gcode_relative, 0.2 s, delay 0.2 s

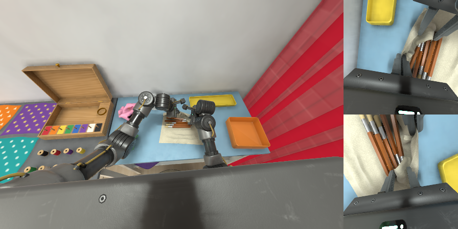R 485 -158 35, 22 20 -96, 96 -21 17, 33. L 546 -81 58, 28 -43 -86, -94 7 -34, 2. Base. Head -5 57. Camera 120 -6 688, 54 -5 -84, -9 -100 0

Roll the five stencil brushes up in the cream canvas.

T1 G91 G1 X0.3 Y0.5 Z-0.7 A0.0 B0.0 C0.0 S23.2
T2 G91 G1 X0.0 Y0.0 Z0.0 A0.0 B0.0 C0.0 S3.1
